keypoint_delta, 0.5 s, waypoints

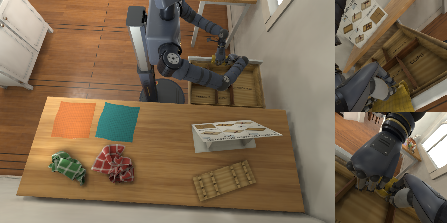R 501 1074 759, -8 99 6, 5 -6 100, 0, tips 17 38 126, 22 52 126, 4 51 126, -13 47 122, -28 49 110. L 409 1075 764, 8 100 1, 5 -2 100, 1, tips 12 -33 125, 20 -47 124, 4 -50 126, -13 -47 122, -28 -49 109. Base. Camera 1202, 1 95 30, 100 -1 0

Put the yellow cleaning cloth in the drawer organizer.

R497563441500500499500500499t500520493i497487495m501495498r500500500l500500500 L496562440501501495502501504t504483495i500508497m500504498r500501500l500500500 B500500500
